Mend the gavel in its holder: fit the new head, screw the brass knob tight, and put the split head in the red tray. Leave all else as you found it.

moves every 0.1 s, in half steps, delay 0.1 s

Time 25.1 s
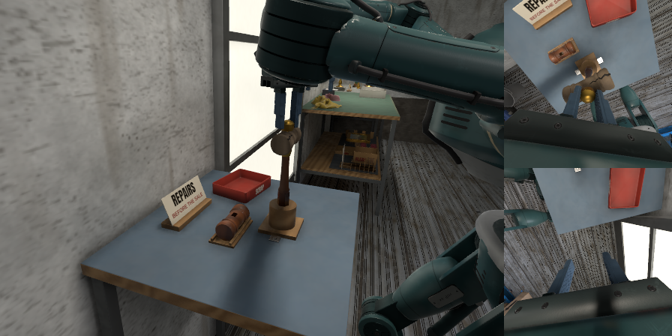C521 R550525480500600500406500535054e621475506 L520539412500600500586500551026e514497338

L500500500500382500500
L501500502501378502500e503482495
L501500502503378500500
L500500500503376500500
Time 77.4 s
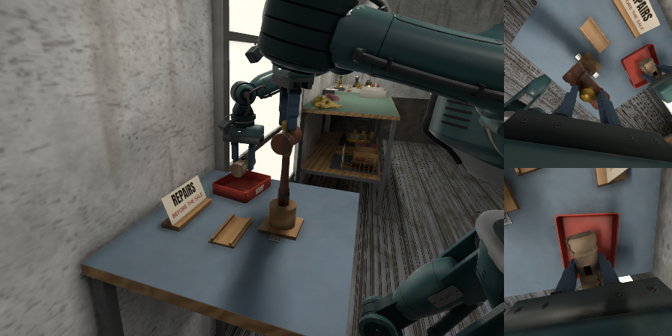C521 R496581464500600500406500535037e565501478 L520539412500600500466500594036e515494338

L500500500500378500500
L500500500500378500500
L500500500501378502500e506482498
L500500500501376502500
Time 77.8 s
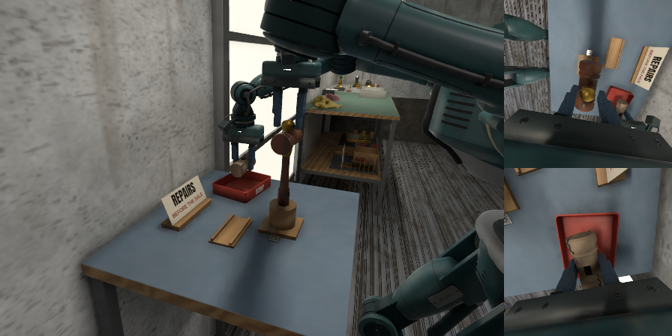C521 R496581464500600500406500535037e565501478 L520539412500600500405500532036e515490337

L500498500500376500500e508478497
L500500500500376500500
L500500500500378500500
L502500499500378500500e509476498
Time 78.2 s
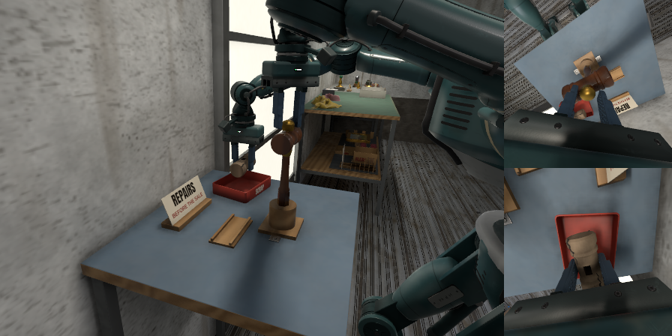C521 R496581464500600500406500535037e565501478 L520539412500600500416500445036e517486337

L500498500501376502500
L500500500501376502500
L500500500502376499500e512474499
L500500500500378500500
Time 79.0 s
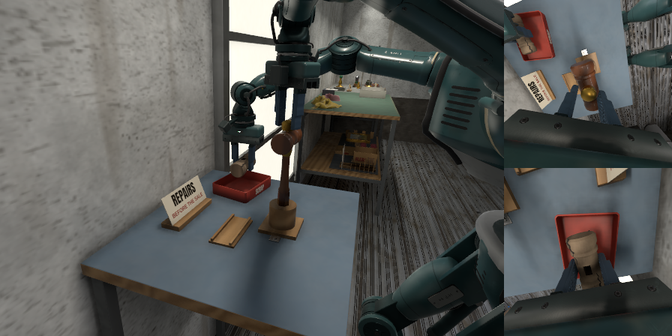C521 R496581464500600500406500535037e565501478 L520538412500600500570500429032e521476337

hold
L500500500500508500500
L500500500500550500500
L500500500500596500500
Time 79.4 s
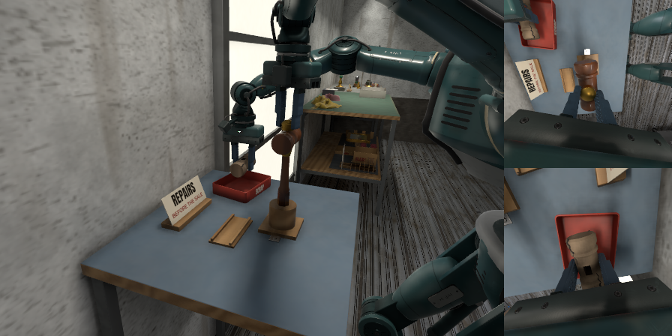C521 R496581464500600500406500535037e565501478 L520539412500600500578500437027e522475337

L500500500500620500500e488526497
L500500500499624498500
L500500500499622498500
L500500500499624498500e490522500
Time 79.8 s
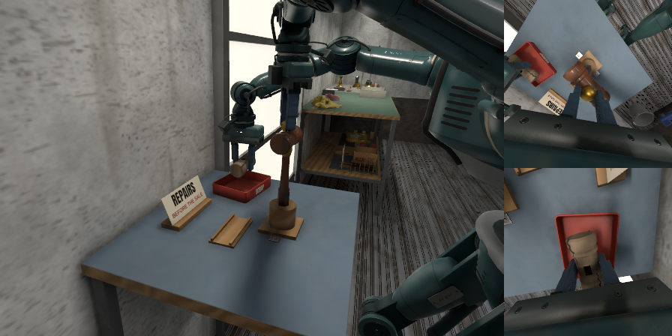C521 R496581464500600500406500535037e565501478 L520539412500600500511500401027e519480337

L500500500499624498500
L500500500498622501500
L500500500498624501500e493520501
L499500498498624501500
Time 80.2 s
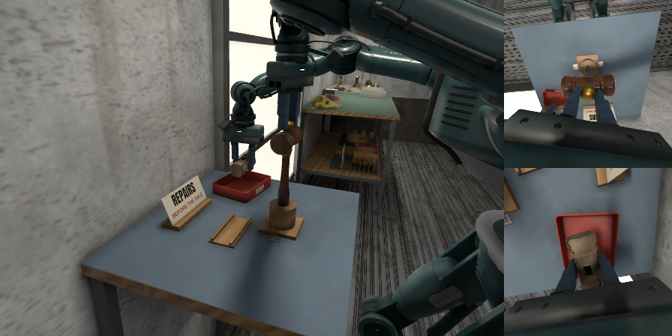C521 R496581464500600500406500535037e565501478 L520539412500600500429501429027e517485337

L499500498498624501500
L499500498498624501500e494518502
L499500498498622501500
L500500500498624501500e497512502
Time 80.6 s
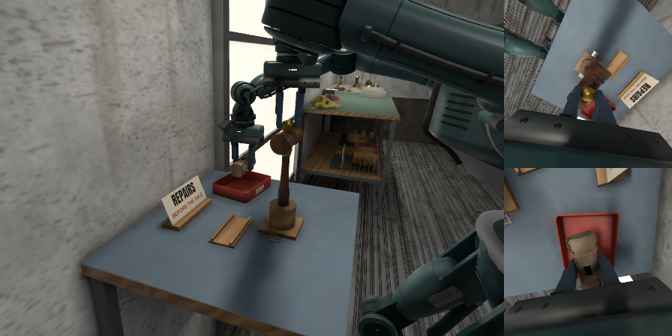C521 R496581464500600500406500535037e565501478 L520539412501600500401501512027e516490337

L498500501500624500500
L498500501500622500500
L500500500500624500500e497514502
L500500500500624500500
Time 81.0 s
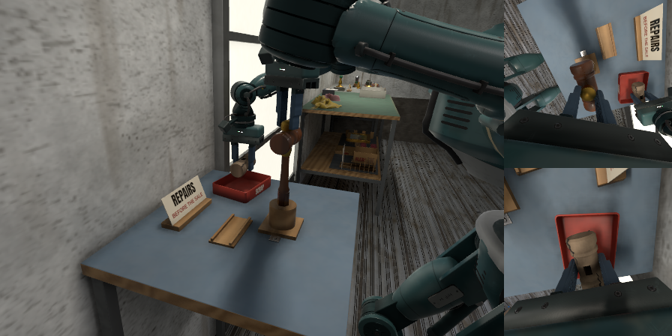C521 R496581464500600500406500535037e565501478 L520539412501600500447500585027e515494338

L500500500500624500500
L500500500498624501500e498510504
L500500500498624501500
L499500498498614501500
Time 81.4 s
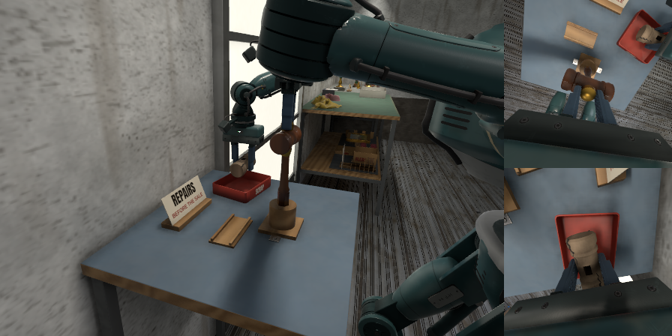C521 R496581464500600500406500535037e565501478 L520539412500600500534499594027e514496338

L499500498497572500500
L499500498498528501500
hold
hold
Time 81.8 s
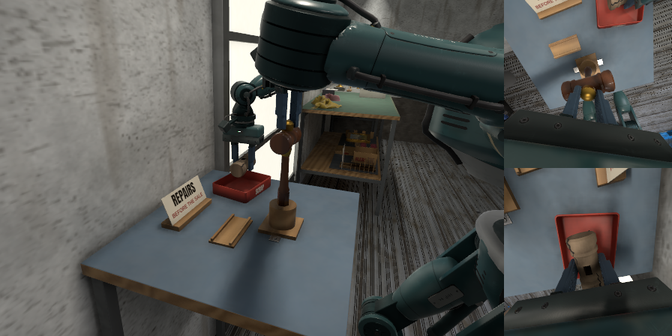C521 R496581464500600500406500535037e565501478 L520539412501600500578499563027e514499339

hold
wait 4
L500502500500452500510e502490499
L500502500500404500500
L500500500498382501500
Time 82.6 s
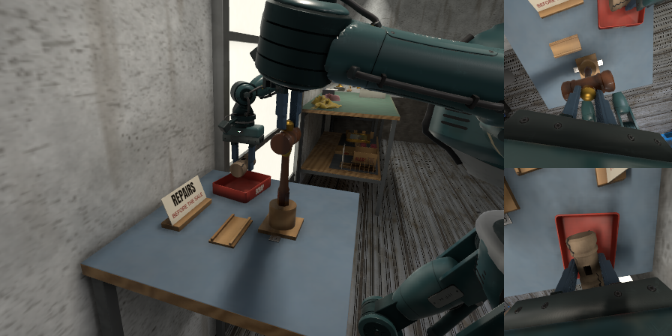C521 R496581464500600500406500535037e565501478 L520539412501600501570499572031e514498338

L500498500498380501500e503484498
L500500500500382500500
L500500500501382502500
L500500500500380500500e505480496
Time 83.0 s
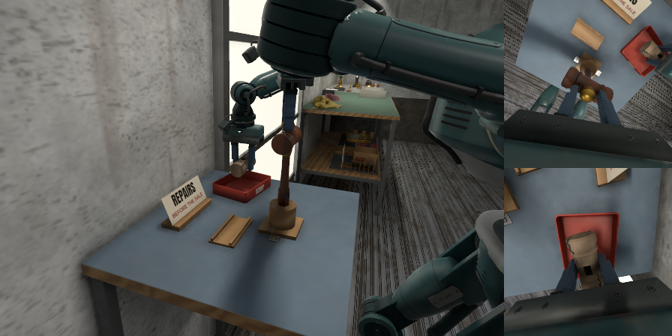C521 R496581464500600500406500535037e565501478 L520539412500600500491500600037e514495338

L500500500500380500500
L500500500501380502500
L500500500501380502500
L500500500502380499500e505482496
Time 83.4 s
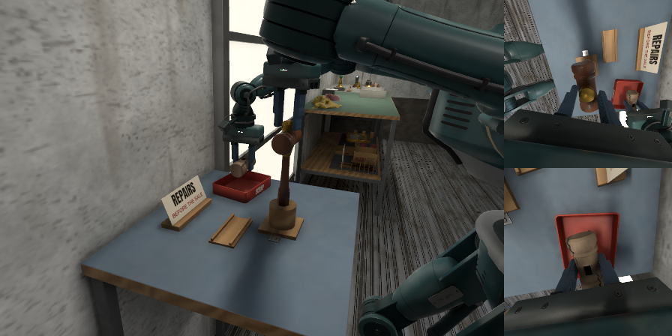C521 R496581464500600500406500535037e565501478 L520539412500600500418500557037e515492338

L500500500502380499500
L500500500500382500500
L500500500500382500500e507478499
L500500500500380500500
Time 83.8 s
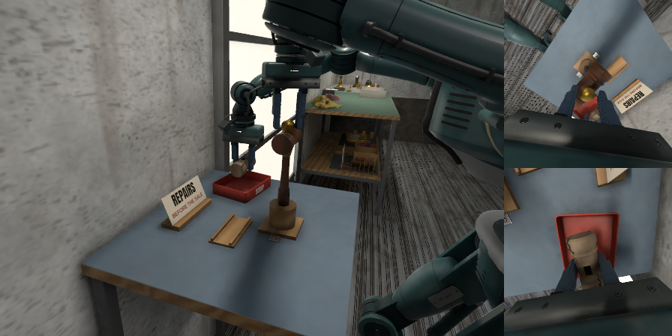C521 R496581464500600500406500535037e565501478 L520539412500600500403500474037e516488337

L502498499501380502500
L502500499500382500500e509478498
L500500500500382500500
L500500500500380500500
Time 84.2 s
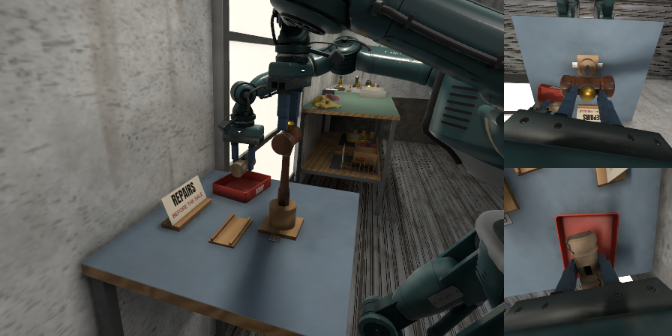C521 R496581464500600500406500535037e565501478 L520539412500600500457500409037e518483337

L500500500501380502500e510476500
L500500500501382502500
L500500500501382502500
L500500500500382500500e514472502
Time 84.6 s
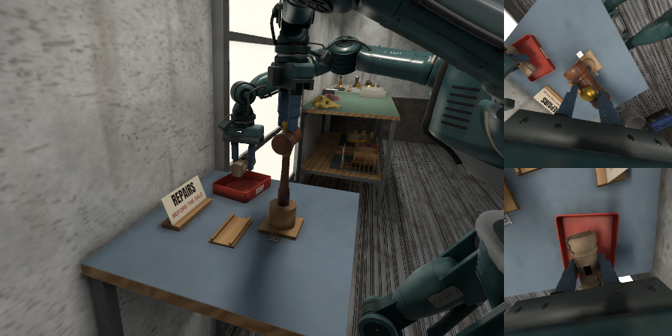C521 R496580464500600500406500535037e565501478 L520539412500600500542500409037e520479337

L500500500500388500478
L500498500500428500500
L500500500500472500500
hold
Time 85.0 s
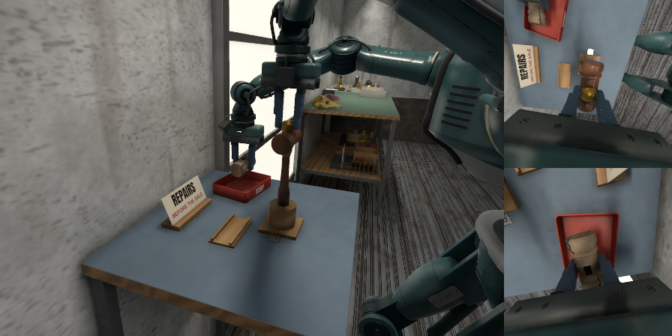C521 R496581464500600500406500535037e565501478 L520539412500600499592500460027e522474338

L500500500500508500500
L500500500500550500500
L500500500502594499500e489520496
L500500500502616499500
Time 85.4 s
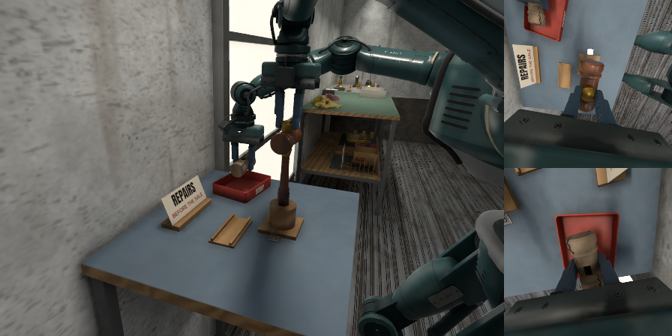C521 R496581464500600500406500535037e565501478 L520539412500600499586500450025e522475338

L500500500500620500500
L500500500500622500500e489524499
L500500500499622498500
L500500500497620500500
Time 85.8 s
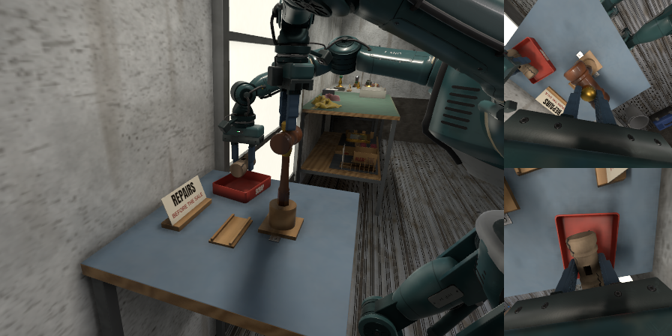C521 R496581464500600500406500535037e565501478 L520539412500600501518500402025e519480337

L500500500498620501500e491522502
L500500500500622500500
L500500497497622500500e494518502
L499500498497622500500
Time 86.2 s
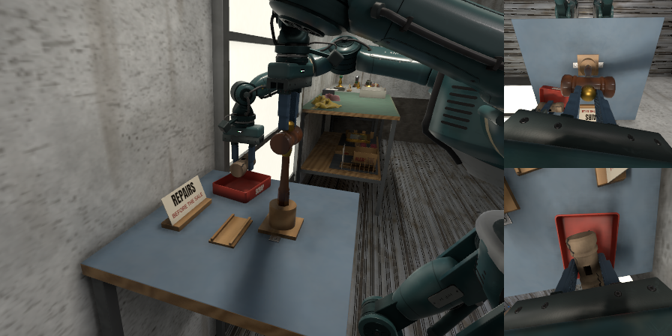C521 R496580464500600500406500535037e565501478 L520539412500600501435501424025e517486337

L499500498498622501500
L500500500500622500500e494518502
L499500498498622501500
L500500500498620501500e497512502
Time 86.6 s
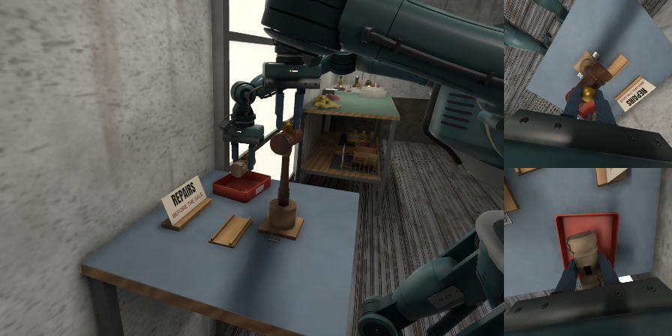C521 R496580464500600500406500535037e565501478 L520539412501600500400501502025e515490337

L500500500498620501500
L499500498500620500500
L499500498500622500500e497512502
L500500500500622500500
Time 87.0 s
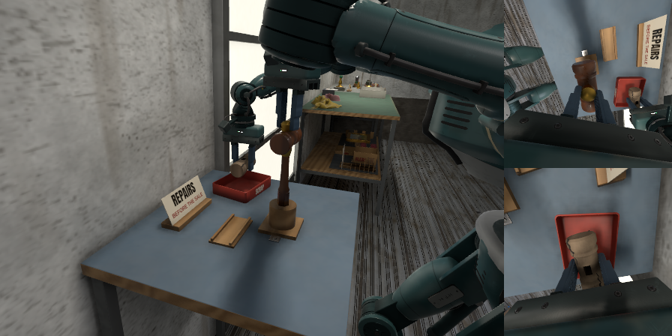C521 R496581464500600500406500535037e565501478 L520539412500600500437500578025e515494338

L500500500498620501500
L500500500498622501500e498512504
L500500500497614500500
L500500500499574498500
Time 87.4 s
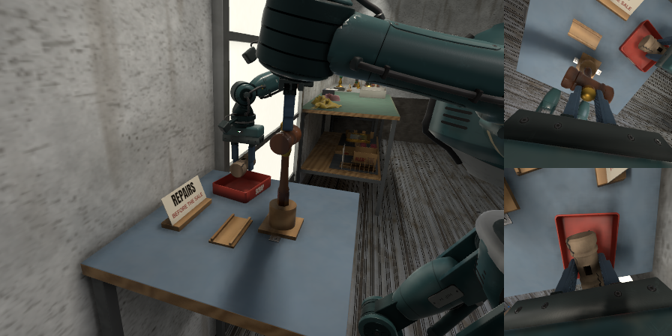C521 R496581464500600500406500535037e565501478 L520539412500600500520500598025e514496338

L498500501500530500500
L498500501
hold
L498500501500504500500
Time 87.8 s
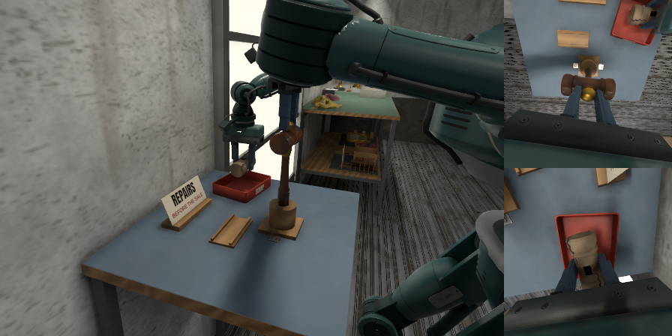C521 R496580464500600500406500535037e565501478 L520539412500600500551500586025e514498338

L498500501500516500500
L498500501500532500500
L498500501500540500500
L498500501500540500500
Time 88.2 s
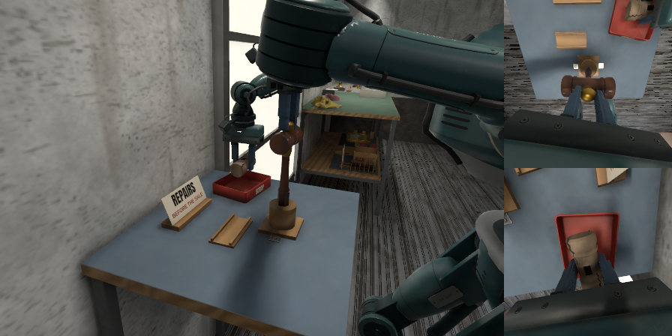C521 R496580464500600500406500535037e565501478 L520539412501600500559500580026e514498339

L498500501500532500500e500496497
L500500500500524500500
L500500500500518500500
L499500498500516500500
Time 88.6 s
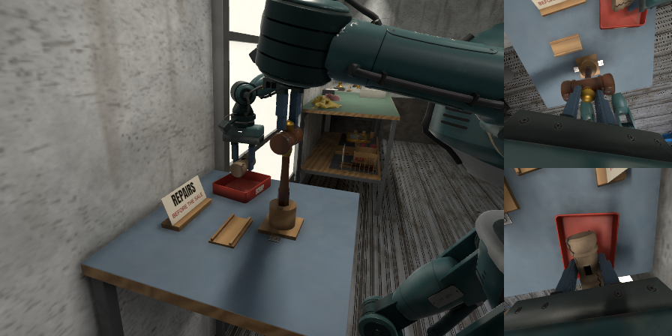C521 R496580464500600500406500535037e565501478 L520539412500600500575500566026e514498339

L499500498500516500500
L499500498500516500500
L500500497500516500500
L500500497500516500500
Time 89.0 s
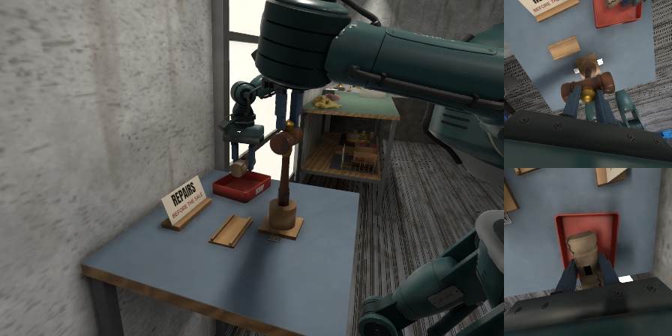C521 R496581464500600500406500535037e565501478 L520539412501600500581500558027e514498339

hold
L499500498
hold
hold
L499500498498520501500
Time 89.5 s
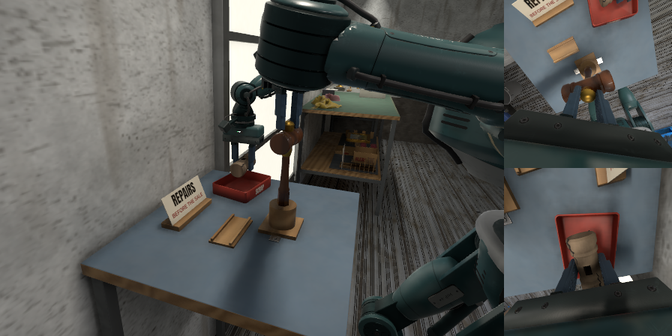C521 R496581464500600500406500535037e565501478 L520539412501600500585499553027e514499339

L499500498498536501500
L499500498500544500500
L499500498500542500500
L499500498500532500500
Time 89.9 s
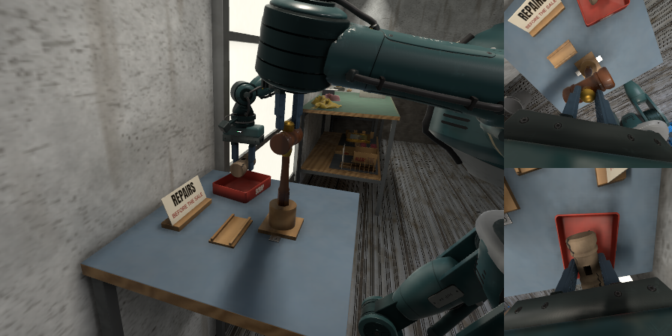C521 R496581464500600500406500535037e565501478 L520539412500600500594500534027e513500339

L499500498500520500500
L499500498500510500500
hold
hold
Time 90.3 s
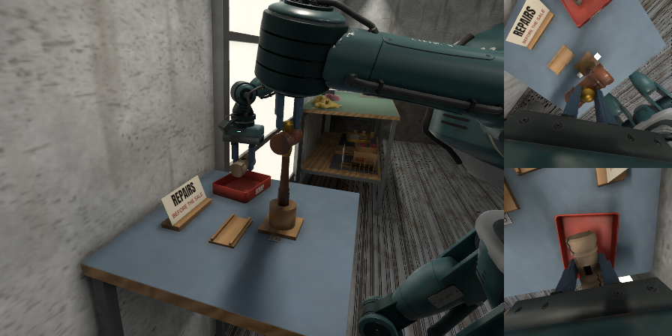C521 R496581464500600500406500535037e565501478 L520539412500600500598500518026e513500339

L498500501500456500510e502488499
L500500500500412500500
L500500500500392500500
L500500500501398502479
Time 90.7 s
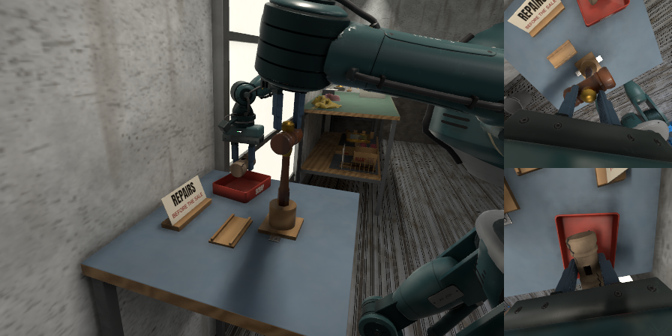C521 R496580464500600500406500535037e565501478 L520539412501600500588500547036e514499339

L500500500501434502500
L500500500500474500500
hold
hold
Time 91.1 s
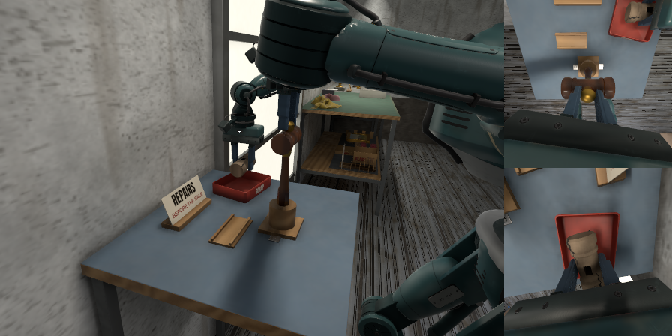C521 R496581464500600500406500535037e565501478 L520539412500600500555500583026e514498338

hold
L502500499500518500500e502494499
L502500499500536500500
L500500500500544500500
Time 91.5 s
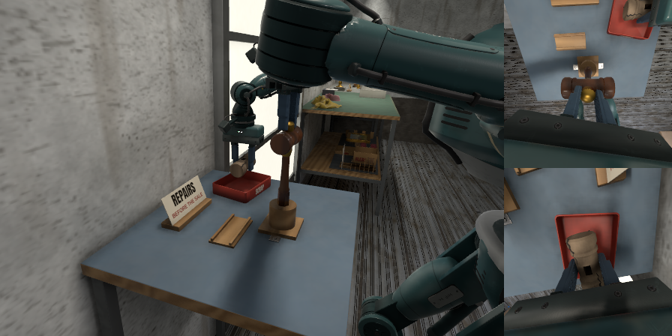C521 R496581464500600500406500535037e565501478 L520539412500600500562500579025e514498338

L499500498500542500500
L500500500500530500500
L499500498500518500500
hold
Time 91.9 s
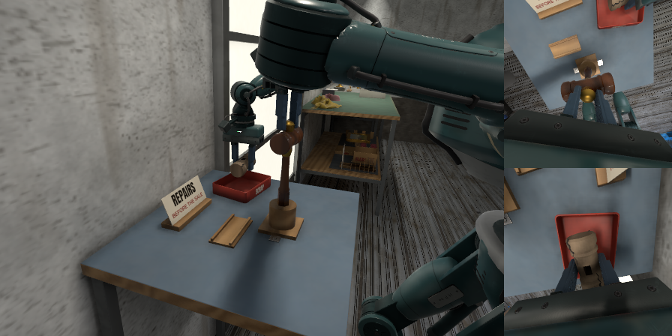C521 R496581464500600500406500535037e565501478 L520539412500600500578500563026e514498338

L499500498498508501500
L499500498498508501500
L499500498500508500500
hold
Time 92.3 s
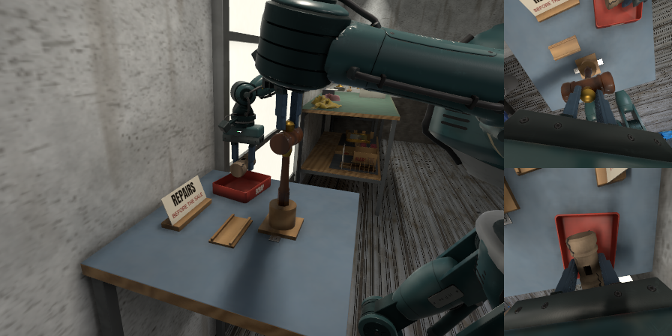C521 R496581464500600500406500535037e565501478 L520539412500600500580500560026e514499339

hold
L499500498500502500516
hold
hold
